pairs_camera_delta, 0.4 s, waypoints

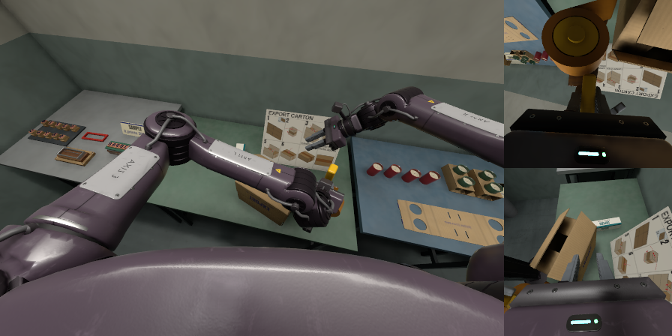R 218 -93 642, -68 29 68, 17 -83 53, 32. L 246 54 561, 52 -23 82, -82 -40 41, 22. Base. Camera 847, 0 -54 -84

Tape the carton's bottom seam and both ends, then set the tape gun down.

R: position x=-98 y=+36 z=+11 rotation rx=+0.5 ry=-6.6 rz=-6.1 grip=+69 | L: position x=+0 y=+1 z=-1 rotation rx=-0.2 ry=+0.2 rz=-0.1 grip=-22 | base forward=+0 left=+0 turn_left=+0.0
